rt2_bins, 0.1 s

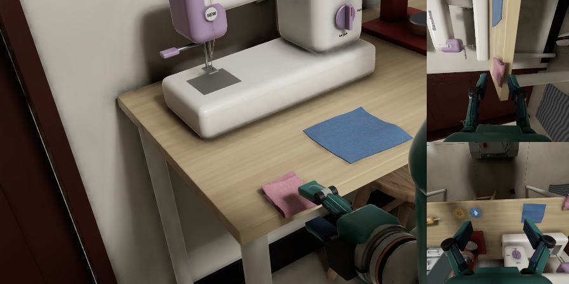R 550 24 989, 0 0 -100, 0 100 0, 96. L 538 387 770, 97 -6 -23, -23 0 -97, 42. Camera 134 689 1214, 77 -33 -54, -47 -87 -13

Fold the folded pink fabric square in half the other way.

0 128 128 128 128 128 128 0 129 128 128 129 128 130 145
